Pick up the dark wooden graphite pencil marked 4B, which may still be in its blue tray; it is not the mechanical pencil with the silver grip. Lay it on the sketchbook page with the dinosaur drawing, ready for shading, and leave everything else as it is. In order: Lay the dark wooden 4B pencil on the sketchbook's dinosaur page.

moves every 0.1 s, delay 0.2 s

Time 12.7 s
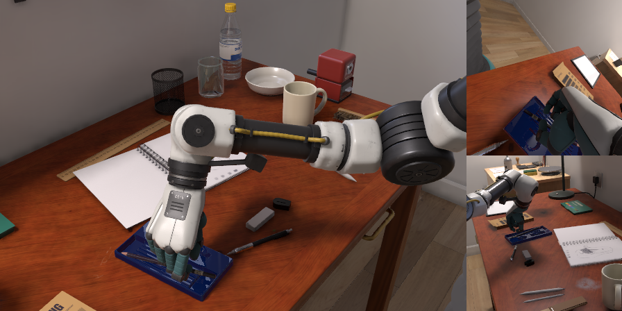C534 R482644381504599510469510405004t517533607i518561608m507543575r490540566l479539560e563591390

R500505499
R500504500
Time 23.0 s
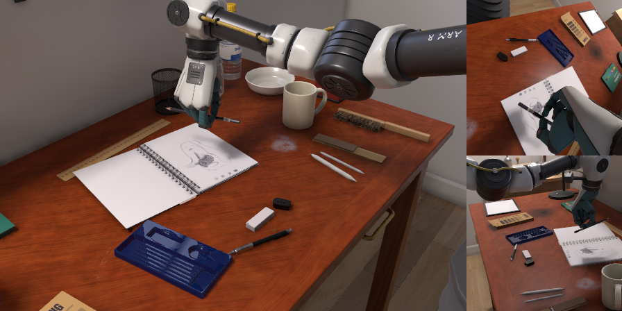C534 R488625464516591538466541415000t518537607i520554607m507545565r490542558l478541552e545574417

R502522499e502524504
R502521499e502524504
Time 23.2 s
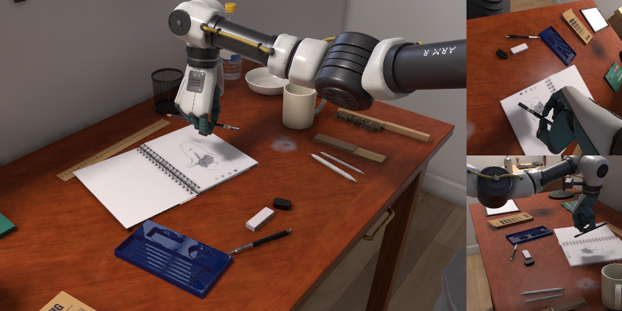C534 R488628464516591538466541415000t518537607i520554607m507545565r490542558l478541552e546576418

R502520498e503523505
R502518498e503522505
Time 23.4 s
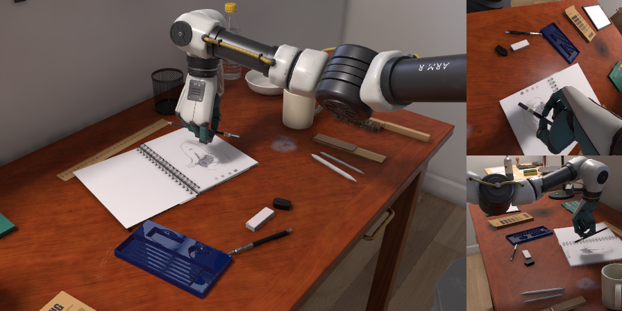C534 R488635464516591537466541415000t518537607i520554607m507545565r490542558l478541552e547584419

R502518498e503522505
R502516499e503521506
